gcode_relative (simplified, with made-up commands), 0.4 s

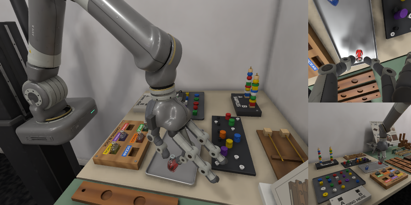R 559 -172 58, 5 -3 -100, 88 -47 6, 22, tips 0 -24 175, 30 125 157, 0 21 178, -30 125 156. Base. Camera 606 -521 391, -20 88 -43, 98 17 -11

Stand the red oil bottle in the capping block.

G91 G1 X0.0 Y0.0 Z0.0 A0.0 B0.0 C0.0 S17.3
M100 (thumb) 0.0 4.2 0.0
M100 (middle) 0.0 -3.2 0.1
